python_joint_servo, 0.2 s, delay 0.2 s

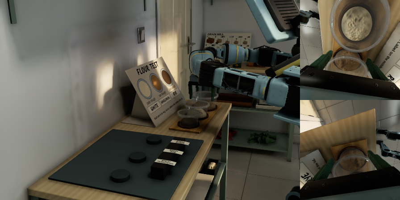R joints 127 21 -88 62 99 -92 -63, 640 -141 887, -5 12 -99, -97 -25 2, 104. L joints 131 5 -93 63 -81 84 162, 608 -20 887, 4 -13 -99, 97 24 1, 104. Torso joints 310. Base. Camera -220 1422 1370, 60 -74 -28, -78 -62 -3
right.servo_j([2.221, 0.373, -1.534, 1.087, 1.725, -1.609, -1.095])
right.gripper.move(0.104)
left.servo_j([2.279, 0.085, -1.625, 1.100, -1.408, 1.460, 2.823])
left.gripper.move(0.104)
torso.move(0.310)
base.move(0.000, 0.000, 0.000)

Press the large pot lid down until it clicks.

right.servo_j([2.231, 0.384, -1.521, 1.078, 1.731, -1.624, -1.112])
left.servo_j([2.289, 0.107, -1.612, 1.112, -1.394, 1.471, 2.814])
